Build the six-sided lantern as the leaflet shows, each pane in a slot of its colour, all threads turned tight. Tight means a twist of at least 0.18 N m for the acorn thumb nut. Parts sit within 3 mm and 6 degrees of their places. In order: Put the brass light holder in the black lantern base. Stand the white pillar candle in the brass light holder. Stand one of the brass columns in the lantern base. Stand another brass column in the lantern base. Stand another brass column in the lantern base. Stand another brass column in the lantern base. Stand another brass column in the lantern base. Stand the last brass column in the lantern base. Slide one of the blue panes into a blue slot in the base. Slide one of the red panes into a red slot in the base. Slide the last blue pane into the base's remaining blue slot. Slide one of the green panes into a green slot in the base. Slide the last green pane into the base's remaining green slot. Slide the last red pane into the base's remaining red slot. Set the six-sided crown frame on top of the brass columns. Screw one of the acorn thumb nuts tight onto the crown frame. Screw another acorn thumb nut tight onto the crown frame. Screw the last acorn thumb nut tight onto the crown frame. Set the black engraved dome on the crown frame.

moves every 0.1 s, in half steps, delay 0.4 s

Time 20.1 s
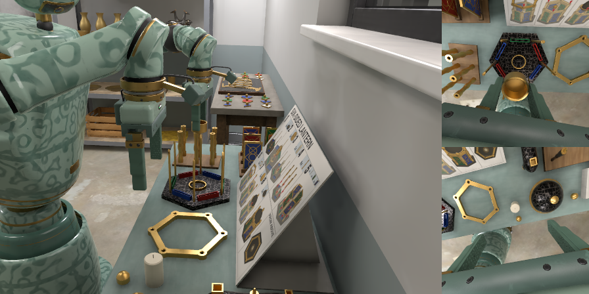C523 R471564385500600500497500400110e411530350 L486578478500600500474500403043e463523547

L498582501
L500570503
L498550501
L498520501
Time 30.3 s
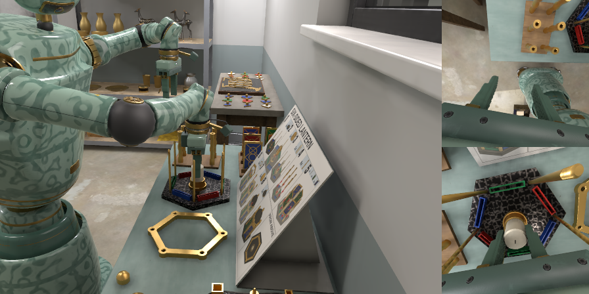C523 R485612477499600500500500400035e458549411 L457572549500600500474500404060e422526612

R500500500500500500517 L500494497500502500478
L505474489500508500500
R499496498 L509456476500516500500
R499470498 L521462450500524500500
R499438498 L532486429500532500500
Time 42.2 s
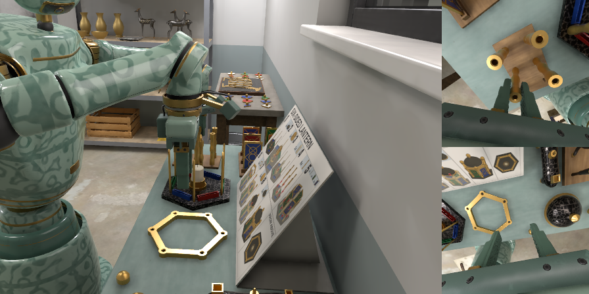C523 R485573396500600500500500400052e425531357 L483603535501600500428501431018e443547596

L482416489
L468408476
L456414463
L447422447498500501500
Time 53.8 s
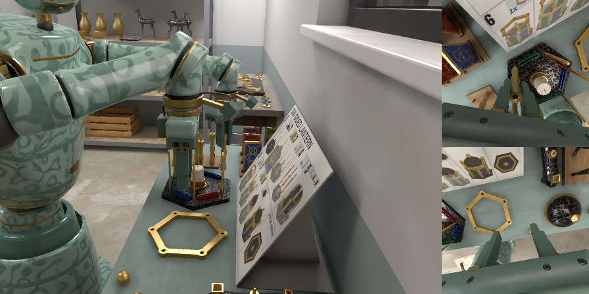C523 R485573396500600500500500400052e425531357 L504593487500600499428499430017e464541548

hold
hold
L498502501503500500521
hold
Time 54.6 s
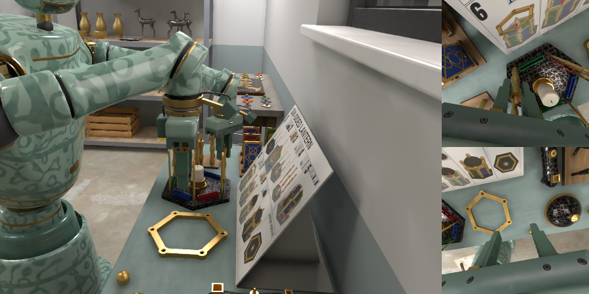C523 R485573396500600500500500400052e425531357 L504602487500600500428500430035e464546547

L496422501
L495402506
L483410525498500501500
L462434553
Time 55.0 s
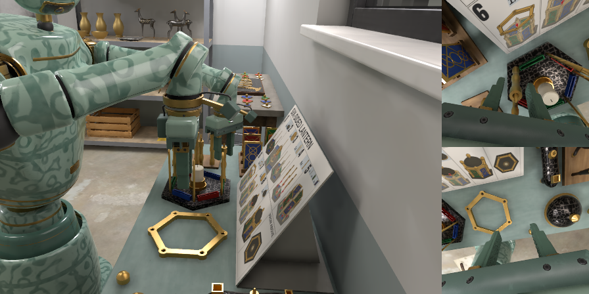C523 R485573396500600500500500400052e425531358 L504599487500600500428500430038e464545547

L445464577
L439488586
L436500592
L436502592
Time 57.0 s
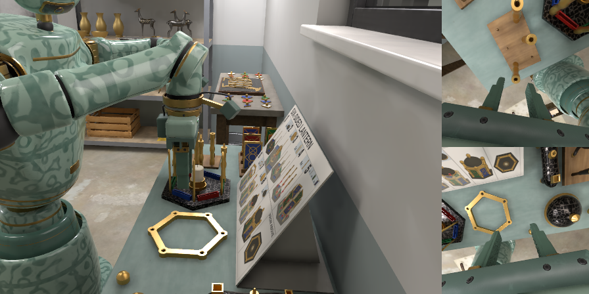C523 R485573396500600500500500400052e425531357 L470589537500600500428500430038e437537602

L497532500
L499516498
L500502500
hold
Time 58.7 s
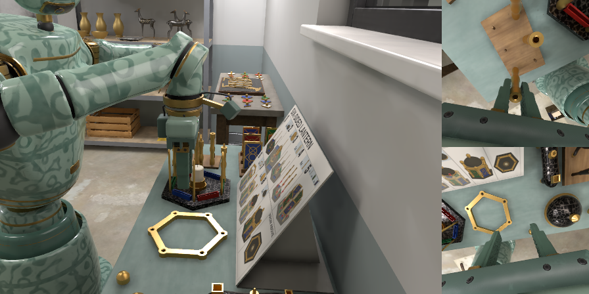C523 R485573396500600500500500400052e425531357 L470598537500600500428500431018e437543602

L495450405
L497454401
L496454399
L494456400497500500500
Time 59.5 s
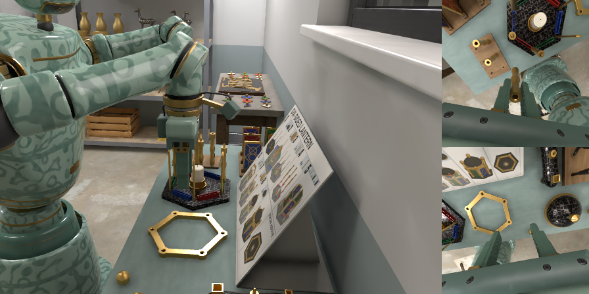C523 R485573396500600500500500400052e425531358 L468569505500600501428501431017e455520576

L495502405
L498532432
L500550463
L501536487
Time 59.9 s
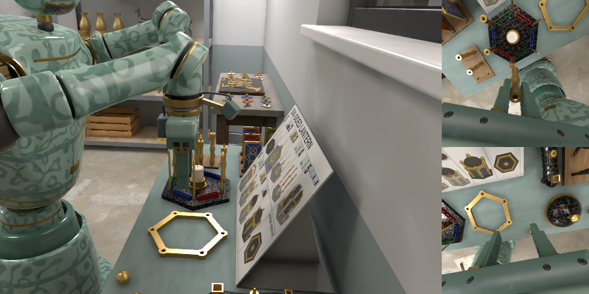C523 R485573396500600500500500400052e425531357 L467560483500600501428500431017e459512555

L499512498
L498500501
hold
hold
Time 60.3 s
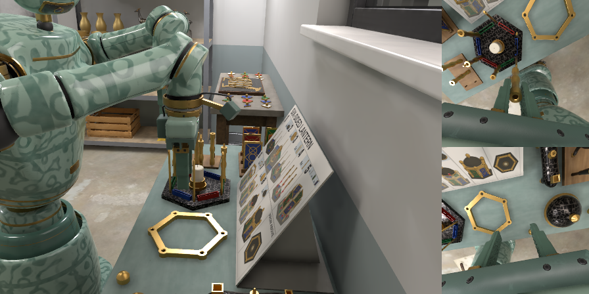C523 R485573396500600500500500400052e425531358 L466565468500600500428500431017e461514540

hold
L498502501
L500506500
L500508500
L498512501
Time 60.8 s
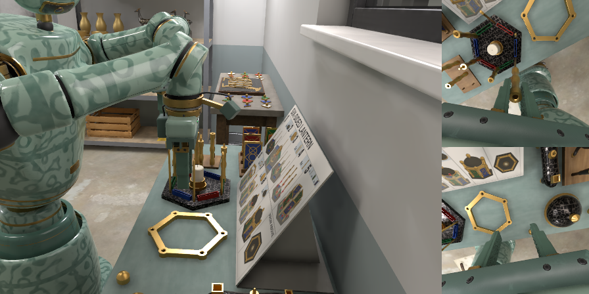C523 R485573396500600500500500400052e425531357 L466567468500600500428500431017e461516540

L498522501
L498534501
L500552500
L498568501e511556502
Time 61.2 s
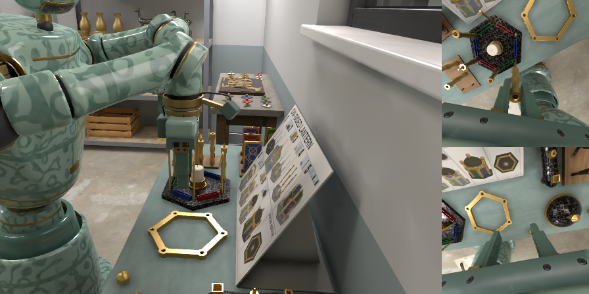C523 R485573396500600500500500400052e425531357 L466568467500600500428500431017e462517540

L498576501
L498576501
L498576501
L498574501
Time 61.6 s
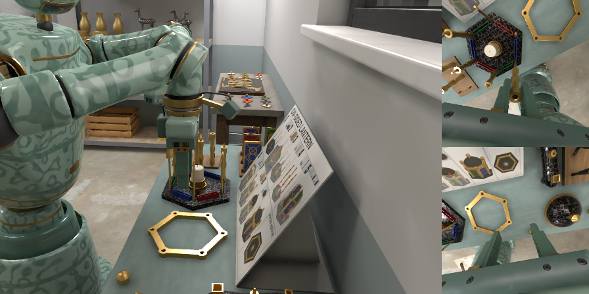C523 R485573396500600500500500400052e425531357 L466576468500600500428500431017e463522540

L500556500
L498536501
L498516501
hold
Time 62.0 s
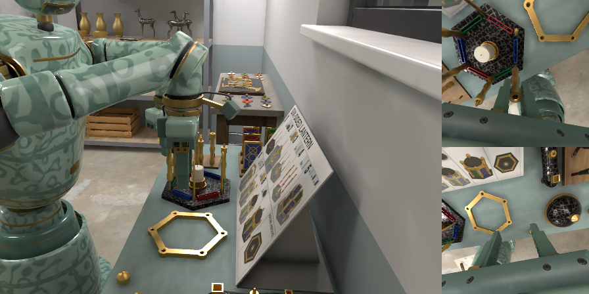C523 R485573396500600500500500400052e425531357 L466593468500600500428500431017e464535540

hold
L500504503500500500517
hold
R500498500
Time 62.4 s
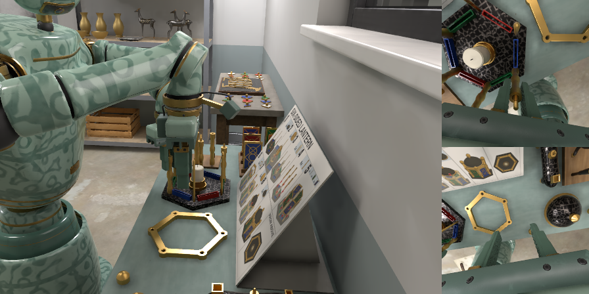C523 R485573396500600500500500400052e425531357 L466602468500600500428500431018e464541540

hold
L499494498
L499476498
L498454501
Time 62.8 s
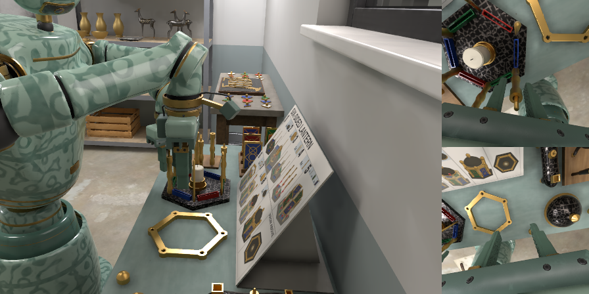C523 R485573396500600500500500400052e425531357 L466602468500600500428500431035e464541540

L498432501
L500420500
L499428498
L499446498500502500500e496470498
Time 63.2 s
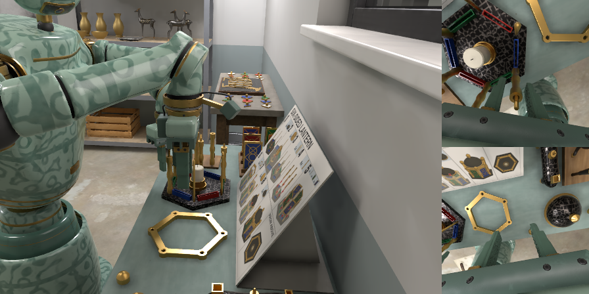C523 R485573396500600500500500400052e425531357 L466600468500600500428500431035e464540540

L498470501
hold
hold
hold
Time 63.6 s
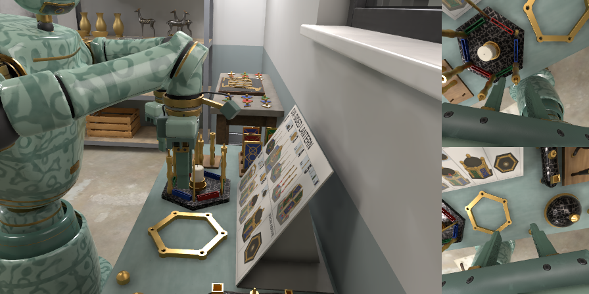C523 R485573396500600500500500400052e425531357 L466585468500600499428500431035e464528541

B501500498
B504502494
B508504488
B512506482
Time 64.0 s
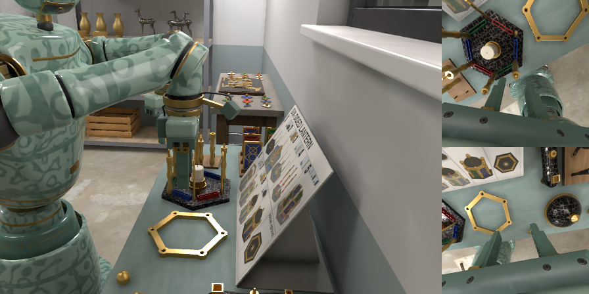C523 R485573396500600500500500400052e425531358 L466582468500600500427500431035e464527541

B515507477
B517508474
B519509472
B518509473
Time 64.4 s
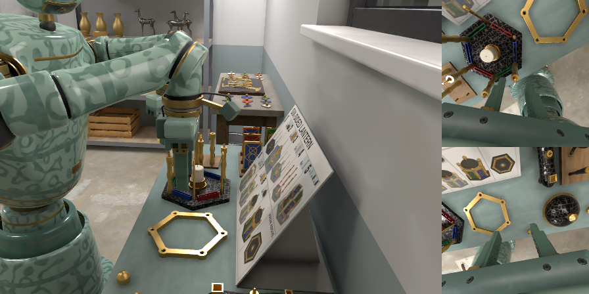C523 R485573393500600500497500400052e424531357 L468582466500600500425500433035e466527539

B517508474
B515507477
B513506481
B508504487
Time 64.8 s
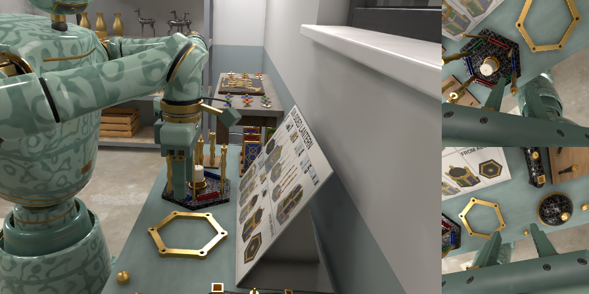C523 R486573386500600500489500401052e422531355 L474582460500600500420500440035e478527534

B504502494
hold
hold
hold
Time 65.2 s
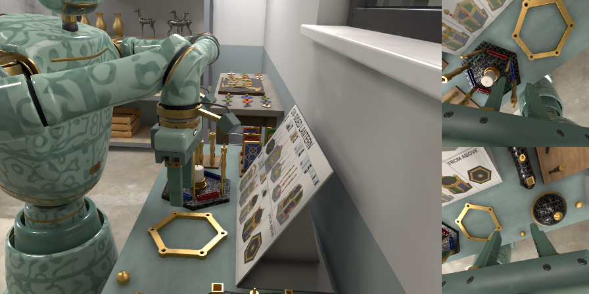C523 R485573380500600500483500402052e419531353 L479582455500600500417500445035e488527528

L501474512500500500504
L504452526
L512456553500502500500
L518476579
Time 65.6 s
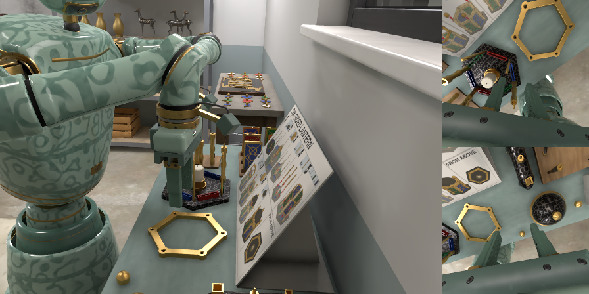C523 R485573380500600500482500402052e419531353 L479582455500600500416500445035e489527527

L521494593500502500500
L521506596501504502500e502518598
L522510598
L523512599503502500500
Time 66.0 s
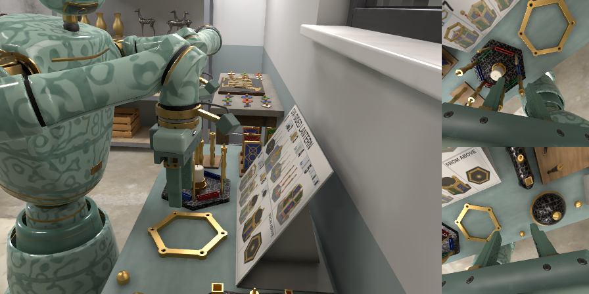C523 R485573380500600500482500402052e419531353 L481574463500600499416500446039e490522533

L522512598
L520512599500502500500
L522512598501504502500
L522514598
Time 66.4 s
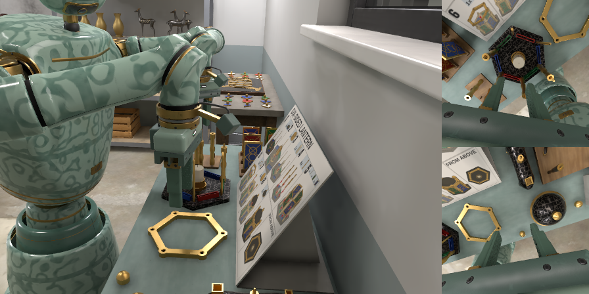C523 R485573380500600500482500402052e419531353 L486575483500600499415500448039e490524554

L521524593503502500500
L518534586502502499500e459536572
L511544559e471542546
L507550530
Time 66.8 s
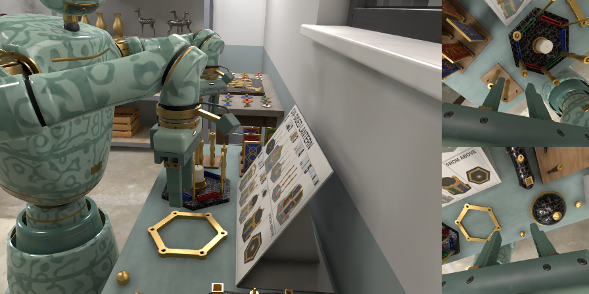C523 R485573380500600500482500402052e419531353 L491578505500600499414499449039e484528575

L501532509
L500510503
hold
hold
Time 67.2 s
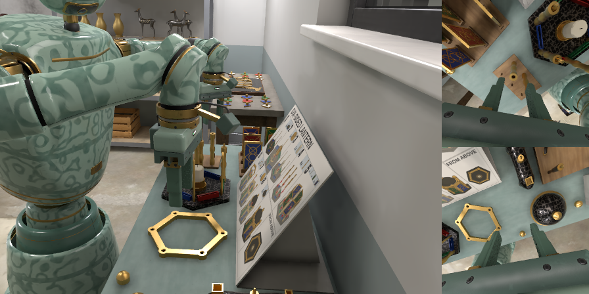C523 R485573380500600500482500402052e419531353 L495586520500600499413500450039e476535590

L499518498
L498538497502502499500
L499550498
L498552501500500500500
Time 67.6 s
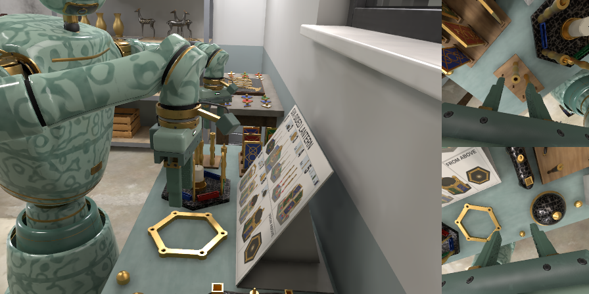C523 R485573380500600500482500402052e419531353 L495589521500600500413500450039e475538591

L498542501
L498530501
L500516500
hold
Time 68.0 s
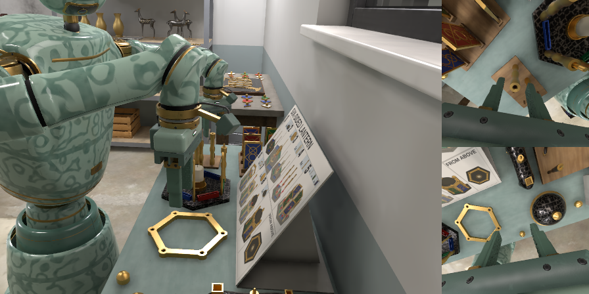C523 R485573380500600500482500402052e419531353 L495598520500600500413500451039e476542590

hold
hold
L497498500500500500475
hold
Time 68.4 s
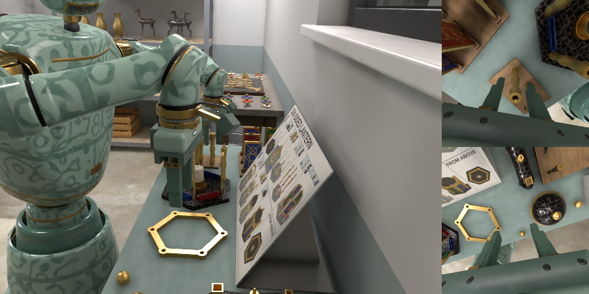C523 R485573380500600500482500402052e419531353 L495603520500600500413500451039e475546590

hold
hold
L500486500
L500462500500500500494
L501434492
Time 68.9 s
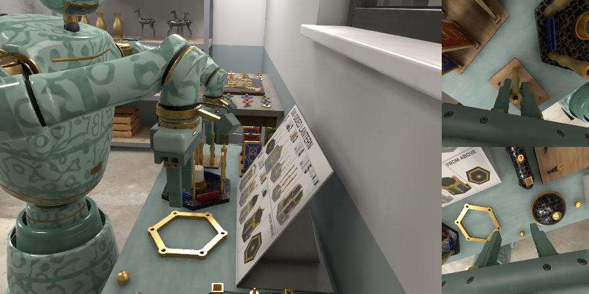C523 R485573380500600500482500402052e419531353 L495603520500600500413500451017e475546590

L502414479
L505408459
L508414440
L510422426
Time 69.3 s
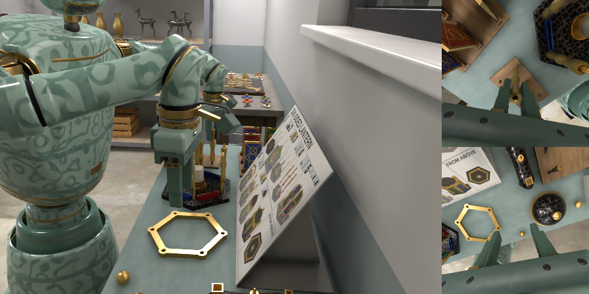C523 R485573380500600500482500402052e419531353 L495598520500600500413500451017e476544590

L511432417
L512436412
L512440412
L512440412499502498500
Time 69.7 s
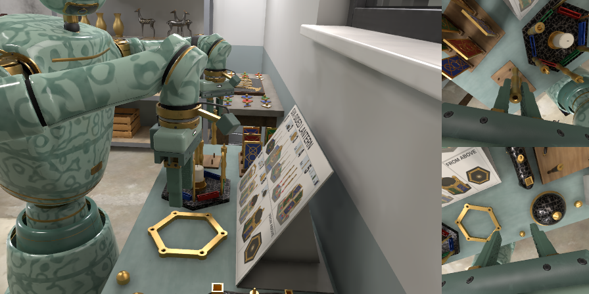C523 R485573380500600500482500402052e419531353 L497579510500600501413500451017e481532582

L512440412
L513456409
L513486406
L513518419e507522421
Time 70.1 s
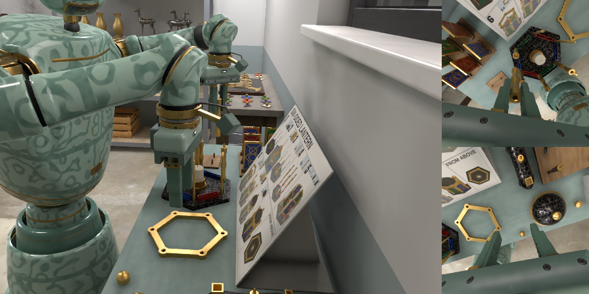C523 R485573380500600500482500402052e419531353 L499565490500600501413500451017e487521563

L508544450
L503546478
L501526494
hold
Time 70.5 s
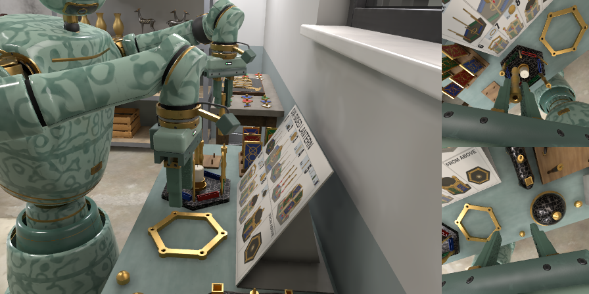C523 R485573380500600500482500402052e419531353 L502559470500600501413500452017e488514543

hold
L498504501
L501512502498500501500
L501514502
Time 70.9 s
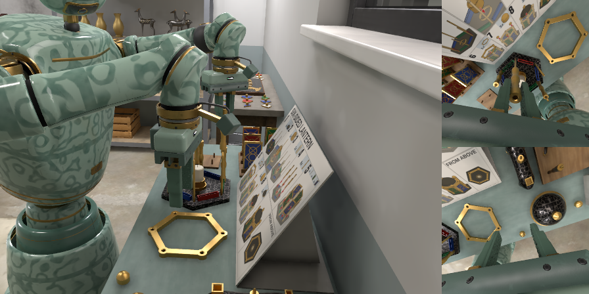C523 R485573380500600500482500402052e419531353 L503566465500600501413500452017e490520536

L498514501
L498520501
L498534501
L498554501
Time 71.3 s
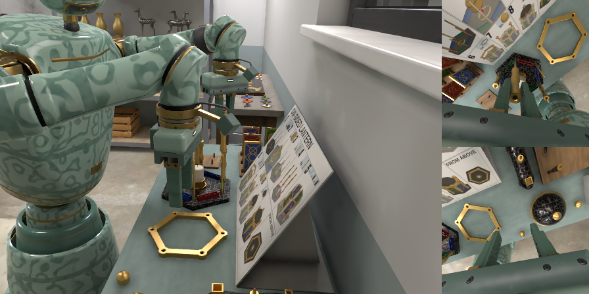C523 R485573380500600500482500402052e419531353 L503568466500600500413500451017e490521536

L498570501
L498574501
L498576501
L498576501
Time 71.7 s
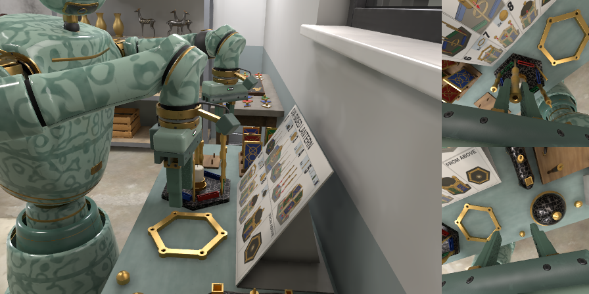C523 R485573380500600500482500402052e419531353 L503574466500600500413499452017e491525537

L498572501
L498556501
L498536501
L498516501
